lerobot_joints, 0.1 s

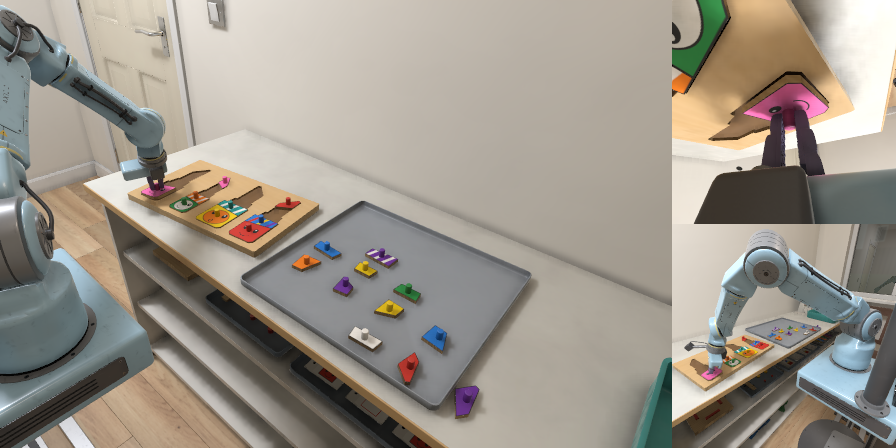R joints -67 60 -40 100 73 44 74, 489 402 45, 16 28 -95, -93 35 -5, 11. Torso joints 518. Base. Camera -6 -645 637, 64 54 -55, 66 -75 4
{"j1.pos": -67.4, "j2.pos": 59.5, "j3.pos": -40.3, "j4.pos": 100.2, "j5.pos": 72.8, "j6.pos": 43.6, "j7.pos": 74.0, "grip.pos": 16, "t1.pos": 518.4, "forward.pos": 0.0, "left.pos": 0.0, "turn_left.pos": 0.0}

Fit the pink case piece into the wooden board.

{"j1.pos": -65.7, "j2.pos": 59.1, "j3.pos": -38.2, "j4.pos": 101.3, "j5.pos": 77.0, "j6.pos": 43.5, "j7.pos": 69.4, "grip.pos": 0, "t1.pos": 518.4, "forward.pos": 0.0, "left.pos": -0.1, "turn_left.pos": 0.0}
